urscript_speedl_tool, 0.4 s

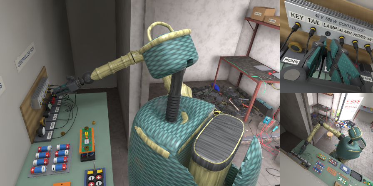R -526 693 1159, -90 41 -18, -19 0 98, 12. Base. Camera 896, 2 50 86, 100 -4 0

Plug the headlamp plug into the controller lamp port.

speedl(in_tool([0.034, 0.000, 0.070, -0.01, 0.02, 0.01]), a=5)
rq_move(255)
set_base([0.000, 0.000, 0.000])
